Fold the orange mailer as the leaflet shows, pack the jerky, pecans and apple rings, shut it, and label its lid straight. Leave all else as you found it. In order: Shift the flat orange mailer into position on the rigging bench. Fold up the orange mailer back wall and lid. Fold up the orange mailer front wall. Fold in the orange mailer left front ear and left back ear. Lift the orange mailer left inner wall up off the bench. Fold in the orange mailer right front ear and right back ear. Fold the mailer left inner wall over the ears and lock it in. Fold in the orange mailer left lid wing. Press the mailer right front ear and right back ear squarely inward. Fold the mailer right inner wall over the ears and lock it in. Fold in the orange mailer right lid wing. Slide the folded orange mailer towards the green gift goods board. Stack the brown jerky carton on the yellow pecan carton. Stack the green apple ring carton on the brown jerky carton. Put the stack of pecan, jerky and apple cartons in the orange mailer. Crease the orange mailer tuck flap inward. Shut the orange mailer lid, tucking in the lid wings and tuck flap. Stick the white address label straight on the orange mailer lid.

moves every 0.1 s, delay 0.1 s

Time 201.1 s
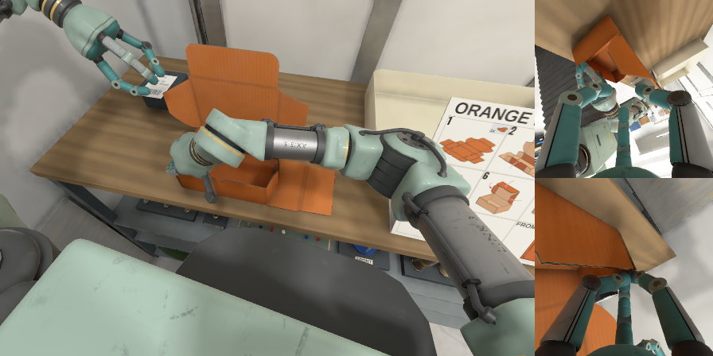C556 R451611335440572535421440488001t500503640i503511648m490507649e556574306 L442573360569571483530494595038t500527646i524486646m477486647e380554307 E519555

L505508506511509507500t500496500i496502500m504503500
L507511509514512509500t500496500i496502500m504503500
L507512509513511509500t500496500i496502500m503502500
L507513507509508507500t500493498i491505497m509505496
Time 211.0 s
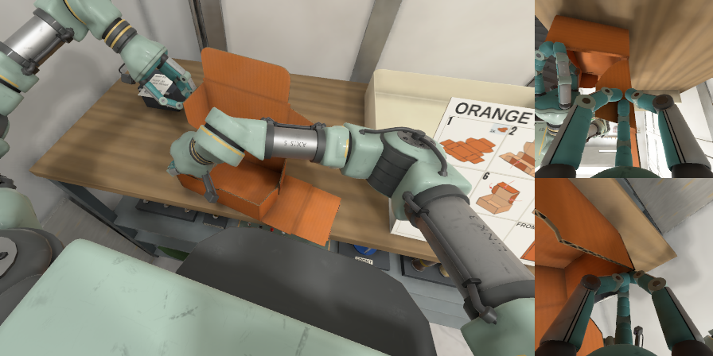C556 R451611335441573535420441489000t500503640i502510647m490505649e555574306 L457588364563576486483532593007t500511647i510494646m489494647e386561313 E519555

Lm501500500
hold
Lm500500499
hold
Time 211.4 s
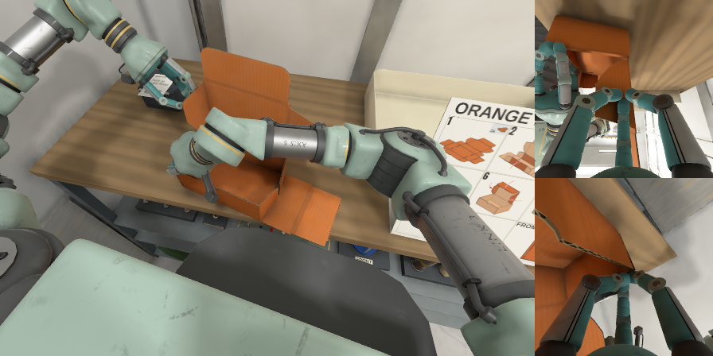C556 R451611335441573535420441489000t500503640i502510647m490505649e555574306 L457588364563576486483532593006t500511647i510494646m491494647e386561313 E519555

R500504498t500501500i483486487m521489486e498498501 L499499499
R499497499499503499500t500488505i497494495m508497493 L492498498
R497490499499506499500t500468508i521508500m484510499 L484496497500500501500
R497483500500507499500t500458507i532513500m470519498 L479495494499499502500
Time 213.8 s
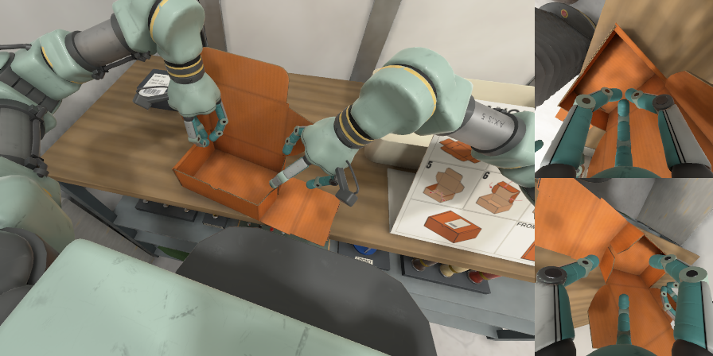C556 R516597318458590514415456529080t500452647i542524646m458524647e604563294 L469599341499600500426500567006t500511647i510494646m490494646e403561328 E519555

R511518506494504482500 L499538499
R509522504496503486500 L500537499
R507527503497503491500 L501534499
R504532500 L501522498
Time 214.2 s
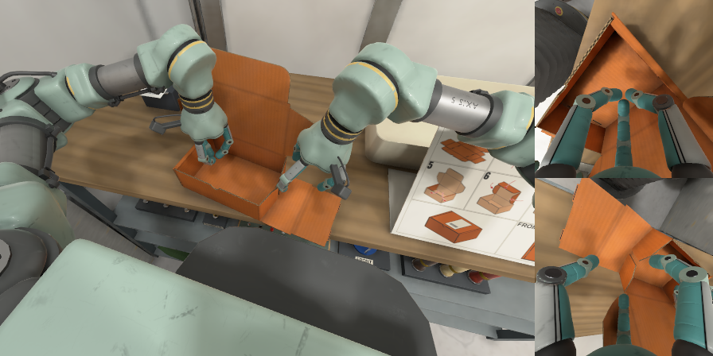C556 R521604320477597509410475535080t500452647i542524646m458524647e601559297 L470613341500600500426500567006t500511647i510494646m490494646e403568326 E519555

R502532499
R501521498
hold
R500500499
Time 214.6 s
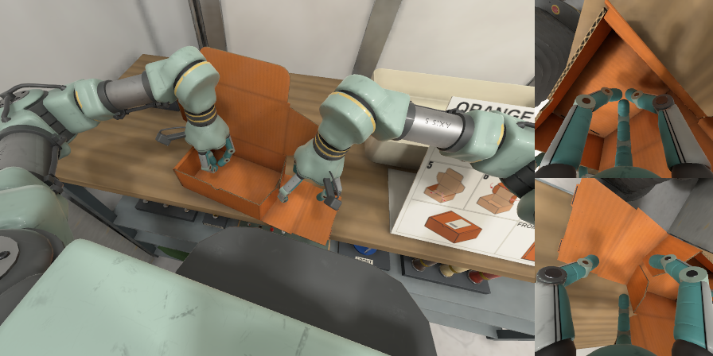C556 R521615321481598507409479537080t500452647i542524646m458524647e600565296 L469619341500600500426500567006t500511647i510494646m490494646e402571325 E519555

hold
hold
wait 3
L501497498
hold
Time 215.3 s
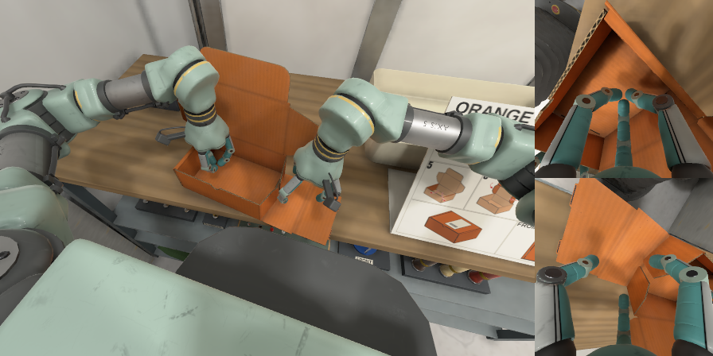C556 R521615321481598508410479537080t500452647i542524646m458524647e600565296 L469618341500600500426500567006t500511647i510494646m490494646e402571325 E519555

hold
hold
R499505496500501499500 L501507497500502500500
R498510493500502499500e498505500 L501515496500504500500
R497515491500503500500e498509499 L501520495500504500500
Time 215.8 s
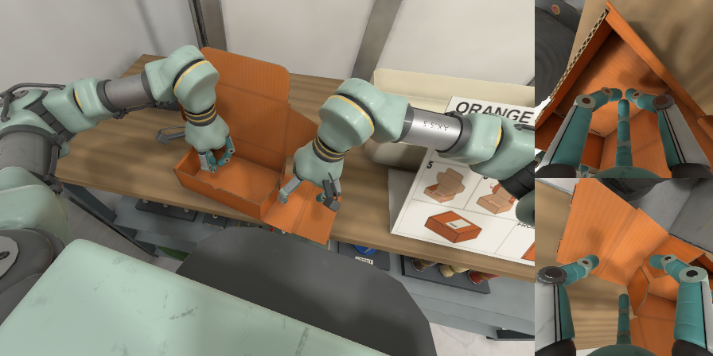C556 R521616321481598508410479537080t500452647i542524646m458524647e599565296 L470619341500600500426500567006t500511647i510494646m490494646e402571325 E519555

R496514491500503500500 L501517496500503500500
R494512494500503500500 L501514497
R492507498 L501511498500501500500
R489504502 L501510499
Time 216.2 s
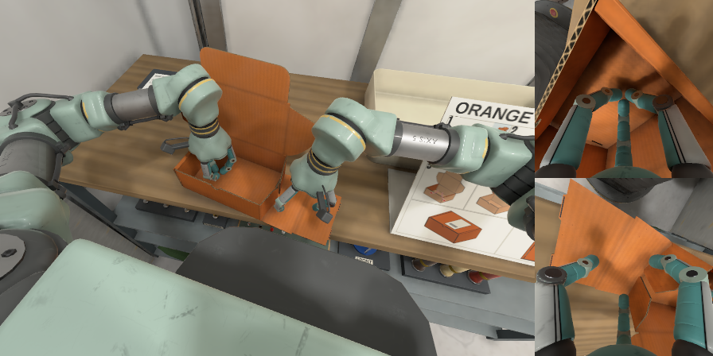C556 R520622318482598508411480541080t500452647i542524646m458524647e598568296 L470626340500600500429500570006t500511647i510494646m490494646e402575324 E519555

R487501504 L501509499
R487500505 L501510498
R487500506
R487500507 Lt500496498i495503497m505503497
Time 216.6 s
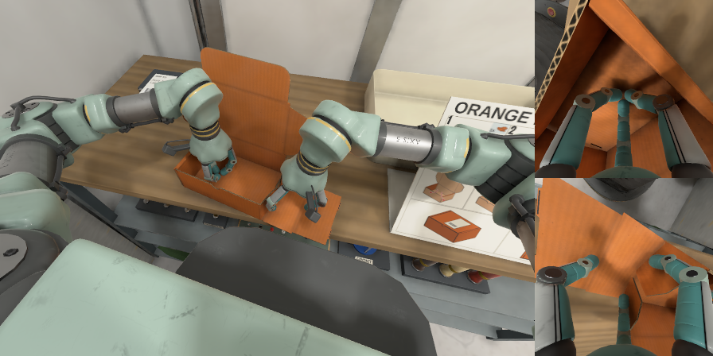C556 R515623320482598508411480541080t500452647i542524646m458524647e594570299 L470627341500600501429499570006t500510646i510494646m490494646e402576324 E519555

R487500507 Lt500492496i489506494m511507494
R487499506 Lt500488493i485509490m515509490
R487499506 Lt500487493i484510488m516510488
R486498505 Lt500486493i483510488m517510488
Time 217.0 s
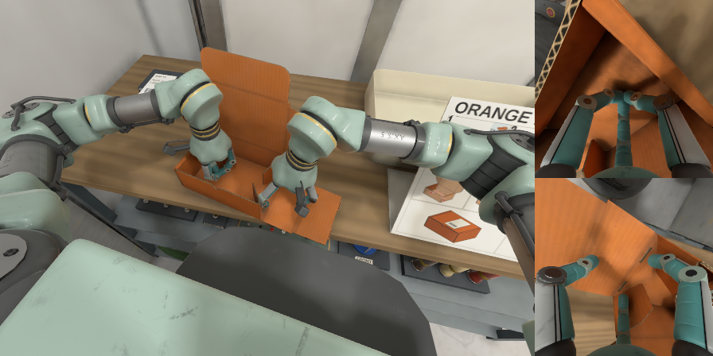C556 R510623322482598508411480541079t500452647i541522646m458523647e589570301 L470628341500600501429499570000t500507643i506497644m494496644e402576324 E519555

R486498505 Lt500485492i481511486m519511486
R486498505i501502500m500502499 Lt500484491i480512485m520512485
R488499505 Li480511485
R492499503i501502501 Lt500485492i481511486m519511486
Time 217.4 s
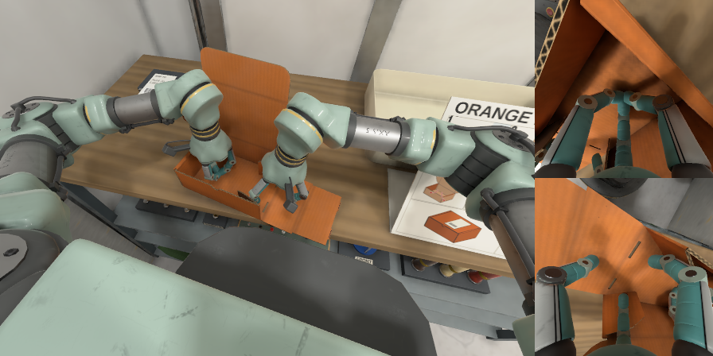C556 R505623325482598508411480541078t500452647i541523646m459523647e584570303 L470628341500600501429499570000t500506643i505497643m495497643e402576324 E519555

Rm499502500 Lt500486492m518511486
Li482510487m518510487
Ri501501500m498501501 Lt500487493i483510488m517510488
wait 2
Ri501500499
Li484509488m516509488
hold
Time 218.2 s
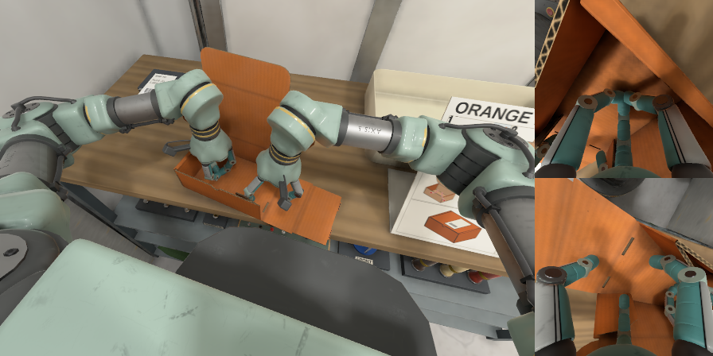C556 R503623325482598508411480541080t500452647i541525647m458525647e582570303 L470628341500600501429499570000t500506643i506497643m495497643e403576324 E519555

Lt500488494i484509489m516509489
Ri502500500m500499500
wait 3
Ri502500500m499499499 Lm515509489
Li485509489
hold
R502499499m499500500 Li485508490m515509490
R508498496
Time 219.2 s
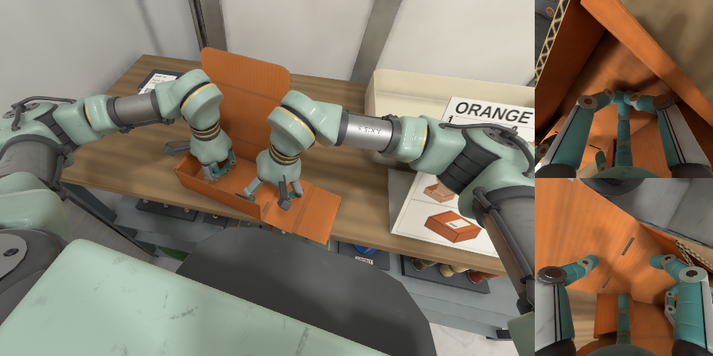C556 R503623325482598508411480541080t500452647i542524647m459523646e582570303 L470628341500600501429499570000t500506643i506497643m495497643e403576324 E519555

R515498493i501499500
R520498491 Lt500489494
R521499490 Lm514508490
R520499489
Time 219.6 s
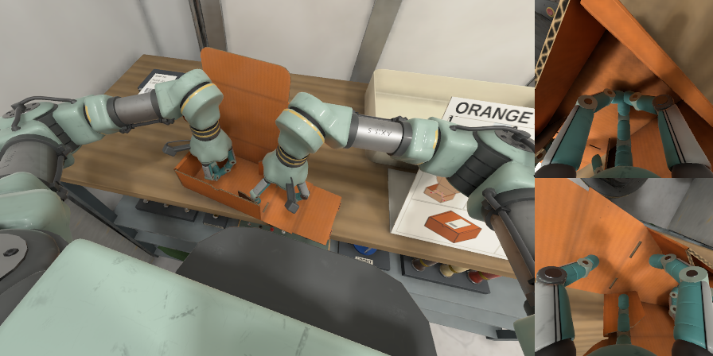C556 R508623324482598509411480541080t500452647i542524647m458524646e586570302 L470628341500600501429499570000t500507643i506497643m495497643e403576324 E519555

R520499489 Li486508490
R520498490i500501500m500501500 Li485508490
R520498491i499501500 Lm515508490
R513498493 Lt500488494
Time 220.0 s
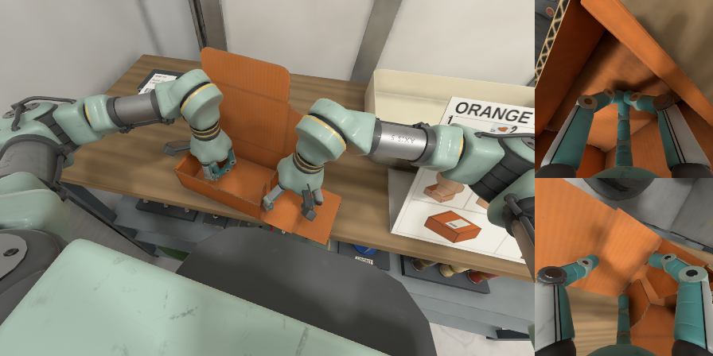C556 R515623320482598509411480541080t500452647i543523647m458524646e594570299 L470628341500600501429499570000t500507643i506497643m495497643e402576324 E519555

hold
hold
hold
Lt500489494m514508490
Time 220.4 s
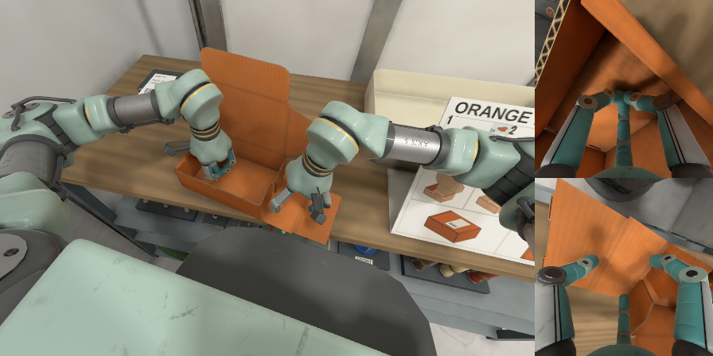C556 R518622319482598508411480541080t500452647i542524647m458524646e597570297 L470628341500600501429499570000t500506643i506497643m495497643e402576324 E519555

hold
R501500500 Li486508490
hold
Li485508490
Lt500488494m515509489
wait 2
R511492496502500504500t500508500i493496500m507496500 Lm515508490
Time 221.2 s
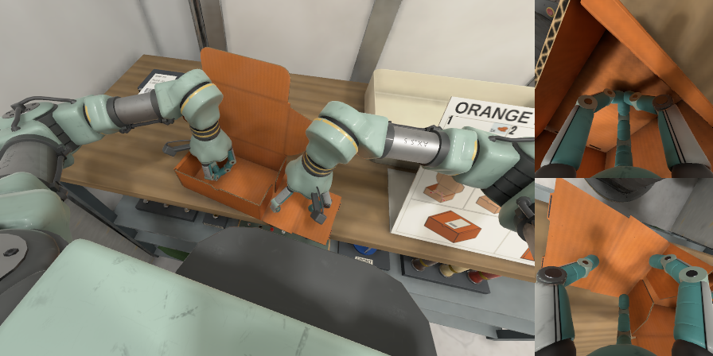C556 R518623319482598508411480541080t500452647i542524647m458524646e597570297 L470628341500600501429499570000t500507643i506497643m495497643e402576324 E519555

R520486492504500508500t500512500i490494500m510494500 Lt500489494
R527483489506500512500t500512500i490494500m510494500 Lm514508490
R527485487507500514500t500503500i497498500m503498500
R527489487507500516500t500509498i489494497m511494497 Li486508490
